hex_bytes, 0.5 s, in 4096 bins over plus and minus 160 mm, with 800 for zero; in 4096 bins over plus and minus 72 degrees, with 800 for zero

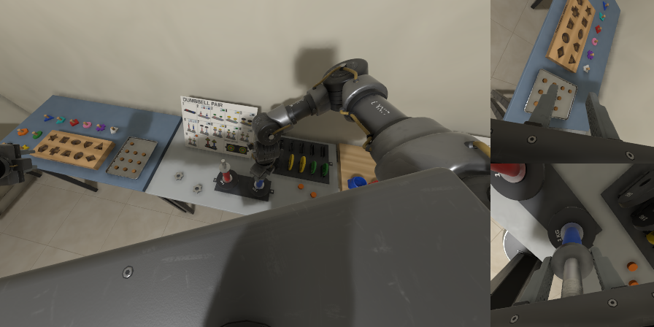R 72 671 301, 1 100 0, 65 -1 76, 51. L -708 467 264, -43 71 56, 6 -60 80, 40. Base. Head -14 62. Camera 860, 0 88 47, 100 0 0

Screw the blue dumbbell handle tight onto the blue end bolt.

8017FB8048037FFE61A05800800800800800800A2D800800800800800
